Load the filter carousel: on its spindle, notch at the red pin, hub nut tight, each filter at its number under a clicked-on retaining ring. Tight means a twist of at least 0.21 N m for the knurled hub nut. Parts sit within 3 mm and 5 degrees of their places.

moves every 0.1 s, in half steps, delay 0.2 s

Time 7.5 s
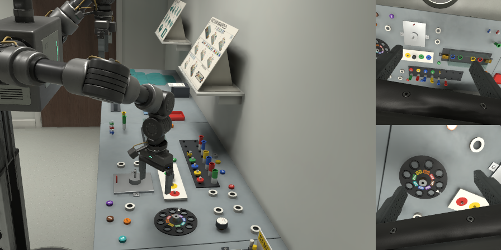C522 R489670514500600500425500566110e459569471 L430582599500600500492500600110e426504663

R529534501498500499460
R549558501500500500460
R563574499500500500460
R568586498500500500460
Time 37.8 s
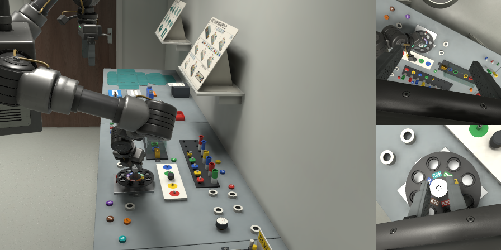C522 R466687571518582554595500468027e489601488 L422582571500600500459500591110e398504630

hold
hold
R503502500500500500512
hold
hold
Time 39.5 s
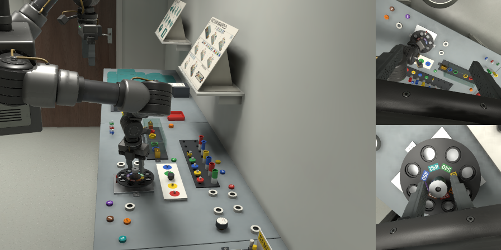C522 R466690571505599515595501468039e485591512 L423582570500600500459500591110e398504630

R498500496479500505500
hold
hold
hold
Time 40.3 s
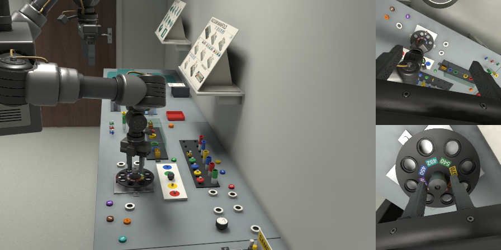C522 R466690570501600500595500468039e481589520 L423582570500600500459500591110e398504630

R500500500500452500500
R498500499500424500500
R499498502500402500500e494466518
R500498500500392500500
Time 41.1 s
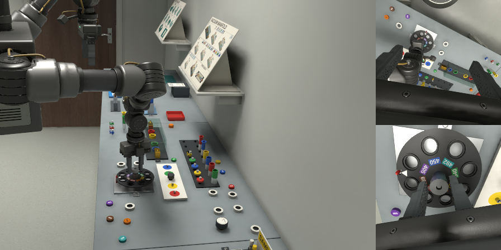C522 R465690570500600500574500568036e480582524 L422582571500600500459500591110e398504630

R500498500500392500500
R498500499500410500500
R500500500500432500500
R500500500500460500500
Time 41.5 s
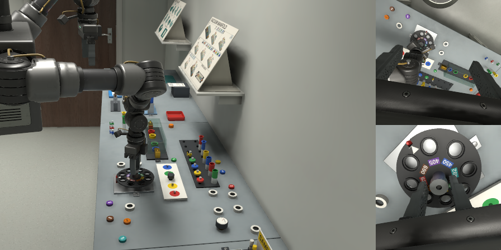C522 R465690570500600500517500599036e480581524 L423582570500600500459500591110e398504630

hold
hold
R500500500500502500483
hold
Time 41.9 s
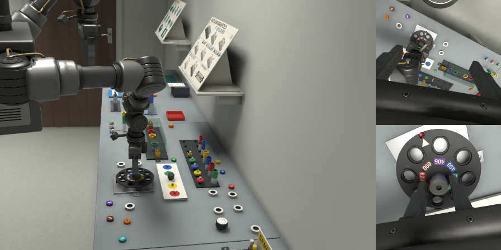C522 R465690570500600500492500600036e479579526 L422582571500600500459500591110e398504630

R500500500500500500500
hold
hold
hold
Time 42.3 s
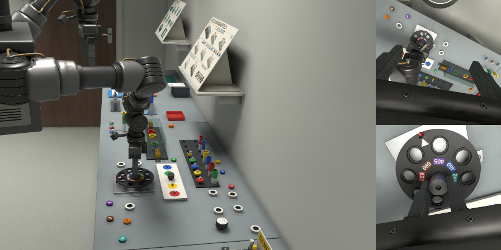C522 R465690570500600500493500600027e479579526 L422582571500600500459500591110e398504630

R498500499500500500492
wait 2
R498502499
R498504499500506500500
R498504499500532500500
R498504499500564500500
R498504499500592500500
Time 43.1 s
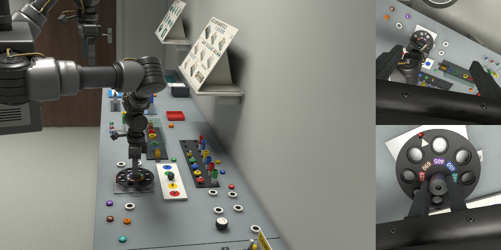C522 R465690570500600500494500600027e479579526 L423582571500600500459500591110e398504630

R498504499502610501500
R498504499502618501500
R498504499500620503500
R498504499502622501500
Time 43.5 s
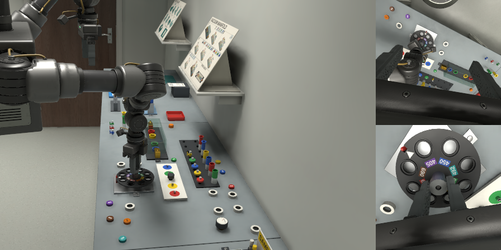C522 R465690570501600500557499582027e481585522 L423582571500600500459500591110e398504630

R500502497500622500500
R500502497499620502500
R500502497499620502500
R498502499502620501500
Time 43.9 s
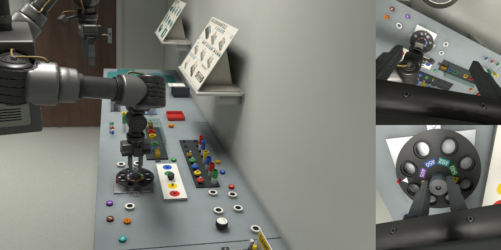C522 R465690570500600500599500512027e481592519 L423582571500600500459500591110e398504630

R498502499502620501500e500522490
R498502499500620500500e500508497
R498502499499620502500e500504497
R498502499500620503500e500502500
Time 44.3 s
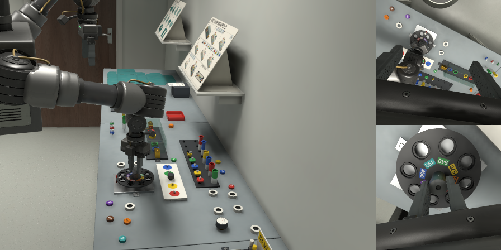C522 R465690570501600501576500434027e481596517 L423582570500600500459500591110e398504630

R498502499500618503500e500498500
R498502499502618501500e500500500
R498502499500620500500e499502502
R498502499502618501500e501504498
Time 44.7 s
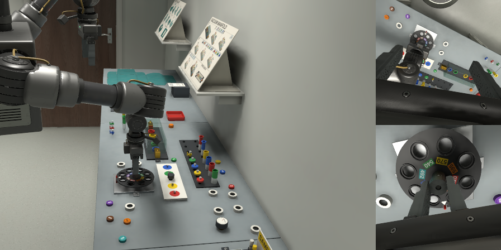C522 R465690570500600500502500400027e481596517 L422582571500600500459500591110e398504630

R498502499502618501500e501500498
R498502499500618503500e501504496
R498502499500618503500e500500500
R498502499500620500500
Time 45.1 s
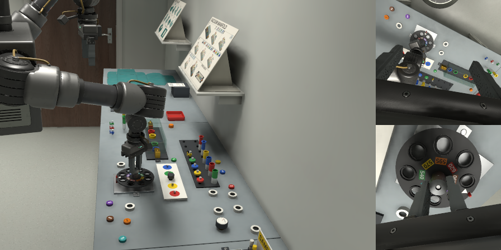C522 R465690570501600500434501425027e481596517 L423582571500600500459500591110e398504630

R498502499500620500500e500500500
R498502499500618500500e500498500
R498502499502616501500e502494501
R498502499500604503500
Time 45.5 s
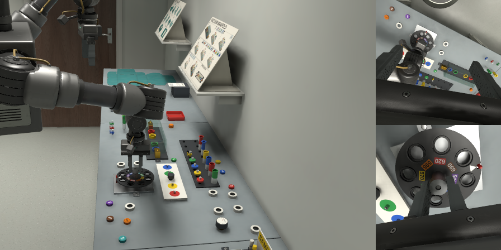C522 R465690570500600500400500508027e481596517 L423582571500600500459500591110e398504630

R498502499499586502500
R498500499499552502500
R498500499500520500500
hold
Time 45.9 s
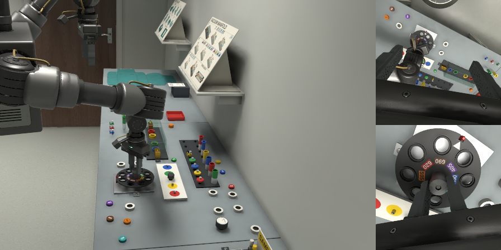C522 R465690570500600500427500568027e481598516 L423582571500600500459500591110e398504630

hold
R498500499500494500510
R498500499500482500500
R498500499500456500500e501486506
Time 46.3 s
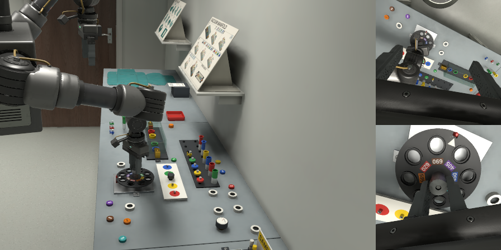C522 R465690570500600500429500571027e481599516 L423582571500600500459500591110e398504630

R500500500500432500500
R502500501500406500500
R500500500500390500500e502470511
R502498501500384500500
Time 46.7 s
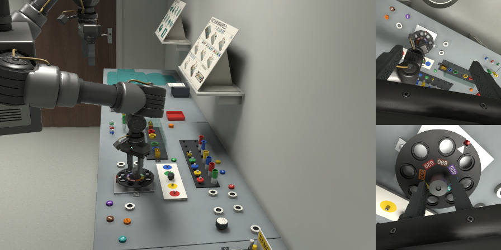C522 R465690570500600500410500543037e481596517 L423582570500600500459500591110e398504630

R500498500500382500500
R500500500500382500500
R500500500500382500500e496466519
R498500499500382500500
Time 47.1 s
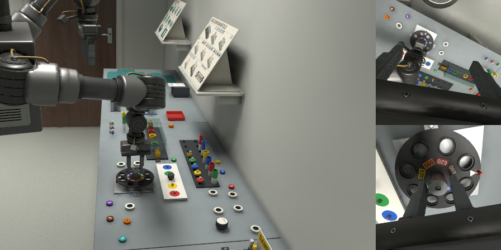C522 R465690570500600500407500463037e481591519 L423582571500600500459500591110e398504630

R500498500500382500500
R500498500500382500500
R500500500500382500500e496484509
R500500500501380498500e500498500
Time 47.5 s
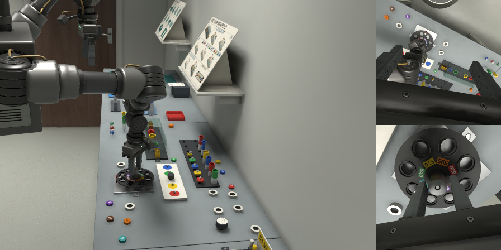C522 R465690570500600500474500403037e480583524 L423582571500600500459500591110e398504630

R500500500501380498500e500498500
R500500500500380500500e500502500
R500500500500382500500e500500500
R498500499500384500500e500498500
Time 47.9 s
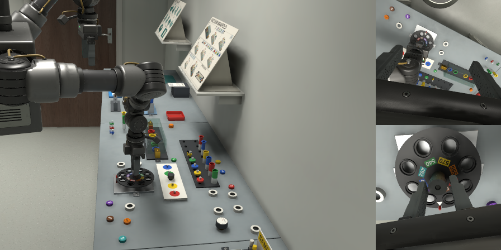C522 R465690570500600500555500417037e480582524 L423582570500600500459500591110e398504630

R500498500501382498500e501498498
R500500500500380500500e500502500
R500500500500380500500e500502500
R500500500500380500500e500502500
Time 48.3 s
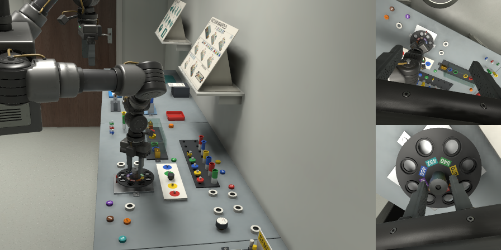C522 R465690570500600500599500484037e480582524 L422582571500600500459500591110e398504630

R500500500500382500500e500500500
R500500500500382500500e500500500
R500498500501382498500e501500498
R498500499501382498500
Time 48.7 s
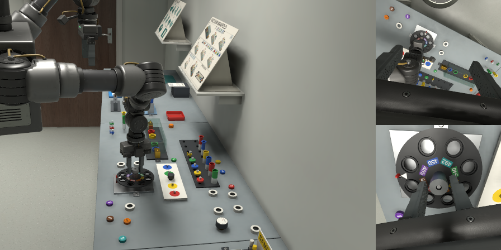C522 R465690570500600500584500554037e480582524 L423582570500600500459500591110e398504630

R500500500500384500500e494484511
R500500500500396500500
R500500500500412500484
R500500500500442500500
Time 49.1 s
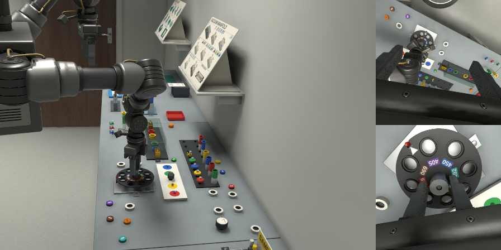C522 R465690570500600501510499600037e479579526 L423582570500600500459500591110e398504630

hold
R498500499500526500500
R498500499500572500500
R498500499500602500493
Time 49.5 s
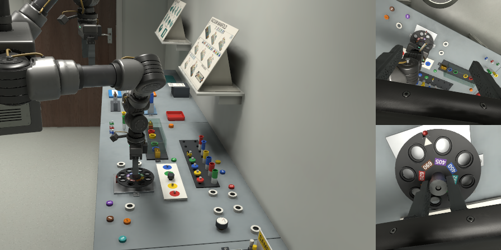C522 R465690570500600501491499600027e479578527 L423582571500600500459500591110e398504630

R498498499500614500504
R498498499499618502500
R498498499499618502500
R498498499500620500500
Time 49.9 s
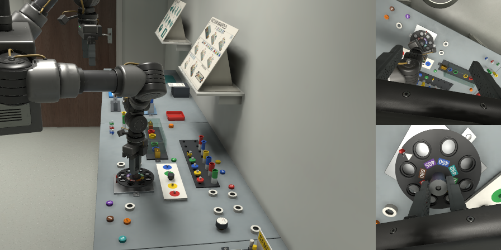C522 R465690570500600500553499585026e480582524 L423582571500600500459500591110e398504630

R500498497502618501500
R500498497502618501500
R500498497500618500500
R500498497499618502500
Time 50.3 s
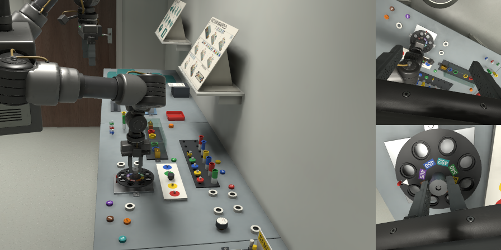C522 R465690570500600501598500517027e481589520 L423582571500600500459500591110e398504630

R498498499502618501500
R498498499500620500500e500518490
R498498499502618501500e501506496
R498498499502618501500e502494501
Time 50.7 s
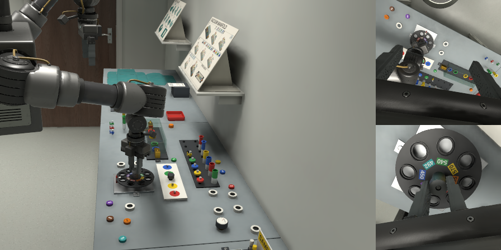C522 R465691570500600500572500431026e481597517 L423582571500600500459500591110e398504630

R498498499500618503500e501498498
R498498499500620503500e501498498
R498498499502620501500e500502500
R498498499500618500500e500500500
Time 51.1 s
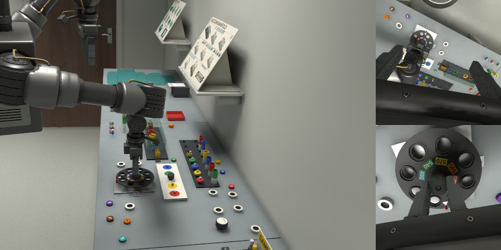C522 R465691570500600500497500400027e481597517 L423582571500600500459500591110e398504630

R498498499500618500500e500500500
R498498499502618501500e502498497
R498498499502618501500e501500498
R498498499500620500500e501498498
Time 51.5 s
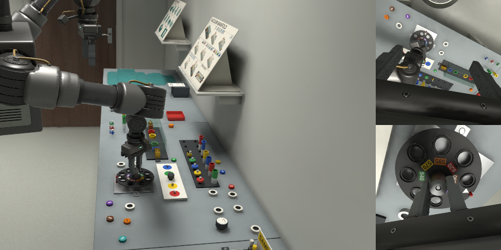C522 R465691570500600500424500434026e481597517 L423582571500600500459500591110e398504630

R498498499500620500500e500504497
R498498499502618501500e501498498
R498498499502618501500
R498498499500612500500e501498498
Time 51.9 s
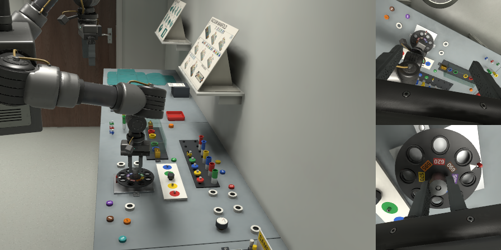C522 R465691570500600500400500502026e481597517 L423582571500600500459500591110e398504630

R498498499502598501500e502498497
R498498499502560501500
R498498499500526500500
hold
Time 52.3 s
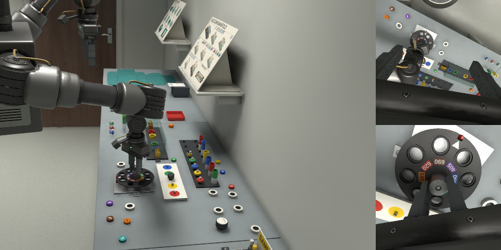C522 R465691570501600500427500568026e481597517 L423582571500600500459500591110e398504630

hold
R498496499500492500511
R498496499500482500500
R498498499500456500500
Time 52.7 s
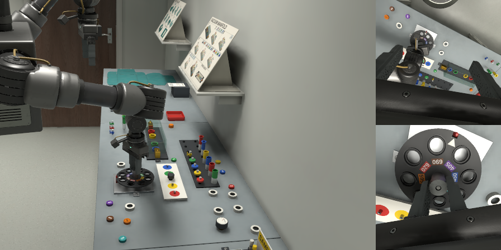C522 R465691570501600500429500571026e481597517 L423582571500600500459500591110e398504630

R498498499500430500500
R498498499500406500500e502472511
R498498499500390500500
R501496498500384500500
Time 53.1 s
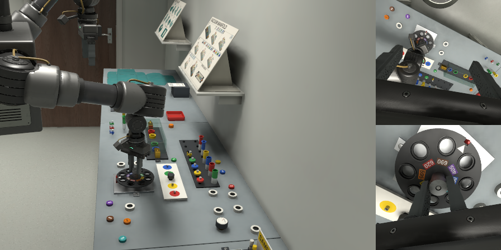C522 R465691570500600500410500543029e481596517 L423582571500600500459500591110e398504630

R502498501500382500500
R500500500500382500500e496464519
R500500500498380499500
R500500500498382499500
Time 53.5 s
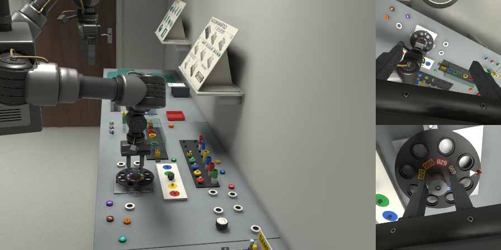C522 R465690570500600501407500463037e481590519 L423582570500600500459500591110e398504630

R499500502500382500500
R500498500500382500500e497482508
R501498498500382500500e500492500
R501500498501382498500e501496498
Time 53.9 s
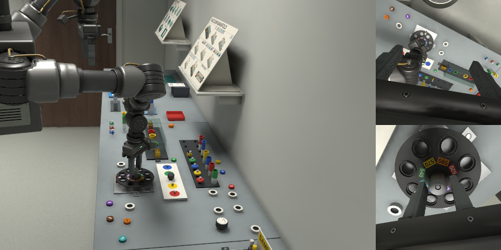C522 R465690570500600500475500403037e480582524 L422582571500600500459500591110e398504630

R500500500501382498500e501502498
R499500502500380500500e499496502
R499500502500382500500e500498500
R500500500500380500500e500498500
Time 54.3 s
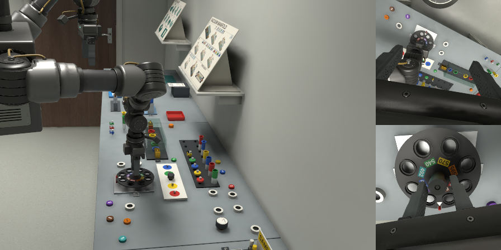C522 R465690570500600500554500416037e480582524 L423582570500600500459500591110e398504630

R498500499500382500500e501504498
R500498500500382500500e500500500
R500500500500382500500e500502500
R500500500500382500500e500500500
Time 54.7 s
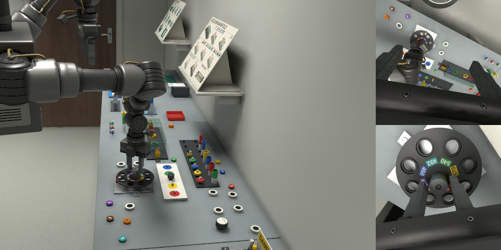C522 R465690570500600500597500474037e480582524 L423582571500600500459500591110e398504630

R500500500500380500500e500500500
R500498500501380498500e501496498
R500500500501380498500e500498500
R498500499500382500500e501508498
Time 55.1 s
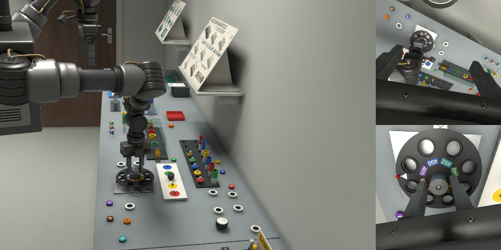C522 R465690570500600500578500563037e480582524 L423582571500600500459500591110e398504630

R500500500500384500500
R500500500500396500500
R500498500500412500483
R498500499500442500500
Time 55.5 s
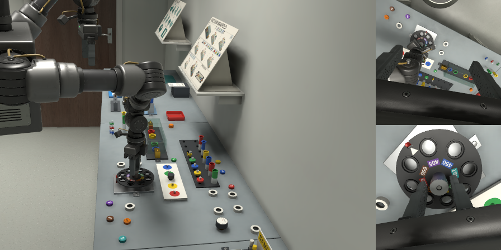C522 R465690570500600501510499600037e479580525 L423582570500600500459500591110e398504630

hold
R501500498500526500500
R501500498500572500500
R501500498500602500493
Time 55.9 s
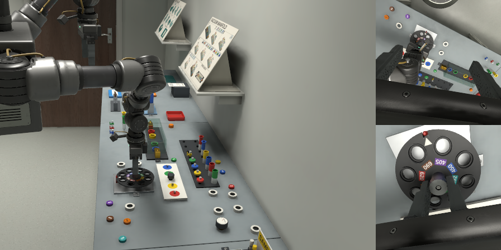C522 R465690570500600501491499600027e479579526 L422582571500600500459500591110e398504630

R501500498500614500504
R501500498500616500500
R500500497499618502500
R500500497499618502500
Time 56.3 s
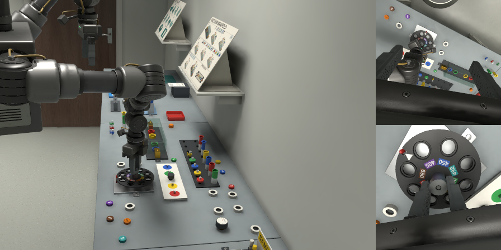C522 R465690570500600501562499579027e481585522 L423582571500600500459500591110e398504630

R500500497500620500500
R500500497500618500500
R500500497500618500500
R500500497502620501500
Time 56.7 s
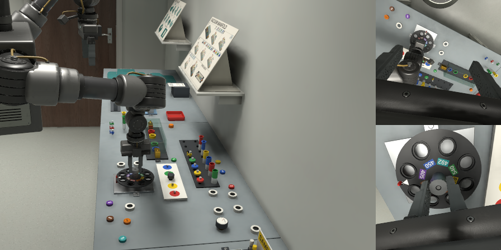C522 R465690570500600500599500517027e481590520 L423582571500600500459500591110e398504630

R500500497502618501500e500524490
R500500497500618500500e500506497
R500500497499618502500
R498500496500618503500e501502498
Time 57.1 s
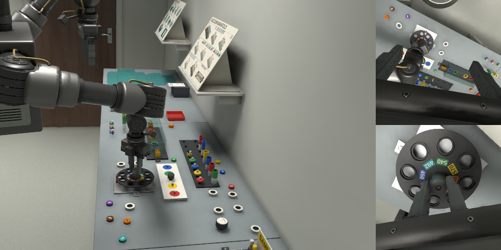C522 R465690570501600500572500431027e481596517 L423582571500600500459500591110e398504630

R497500498502620501500e502494501
R497500498500620500500e501494498
R498500499500618503500e500500500
R498500499500618503500e501504496
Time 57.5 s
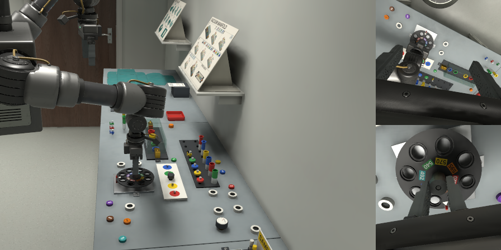C522 R465690570501600500497500400027e481596517 L423582571500600500459500591110e398504630

R498498499500618500500e500500500
R498498499500618500500e500502500
R498498499500620500500e500492503
R498498499502620501500
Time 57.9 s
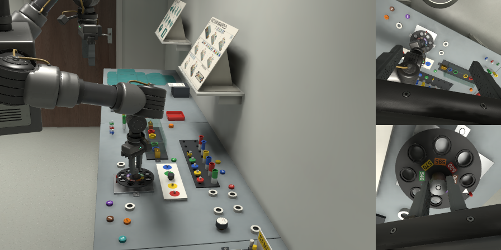C522 R465690570500600500424500435027e481597517 L423582571500600500459500591110e398504630

R498498499502618501500e501498498
R498498499502618501500e500498503
R498498499500618500500e500492503
R500498500500610500500
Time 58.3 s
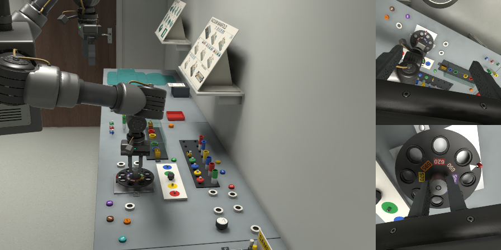C522 R465690570500600500401500512026e481596517 L423582571500600500459500591110e398504630

R500498500500596500500
R500498500500562500500
hold
hold
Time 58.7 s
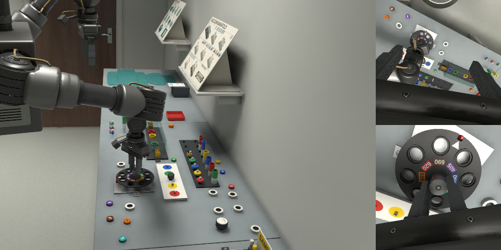C522 R465691570500600500426500568026e481598516 L423582571500600500459500591110e398504630

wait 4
R501496498
Re503490500
hold
hold
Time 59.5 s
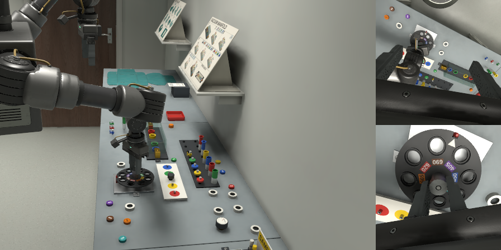C522 R465691570500600500430500571026e481599516 L423582571500600500459500591110e398504630

hold
R501496498500494500511
R501496498500484500500
R501496498500458500500
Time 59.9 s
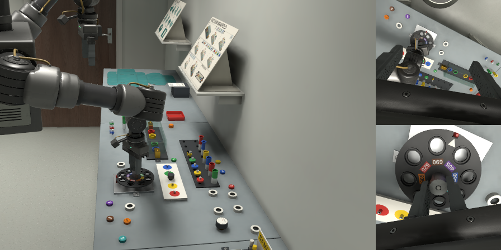C522 R465691570500600500429500570026e481598516 L423582571500600500459500591110e398504630

R500498500500430500500
R497500500500406500500
R497500500500392500500e502470511
R500500500500384500500
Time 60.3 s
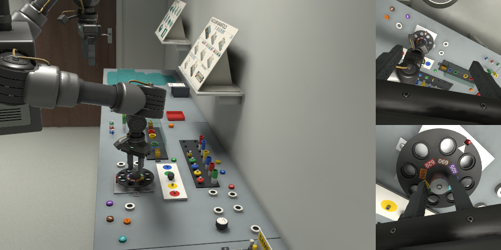C522 R465690570501600500409500542037e481597517 L423582570500600500459500591110e398504630

R500498500500382500500
R500500500500382500500e498468516
R498500499500382500500
R500498500500380500500
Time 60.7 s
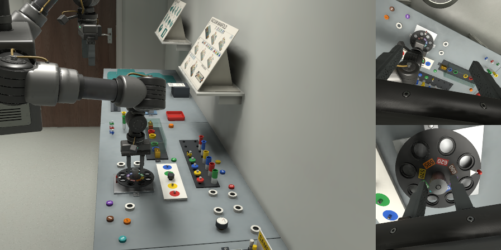C522 R465690570500600500407500464037e481591519 L423582571500600500459500591110e398504630

R500498500500380500500e494466518
R500500500500382500500
R500500500501382498500e497482508
R500500500501382498500e500498500
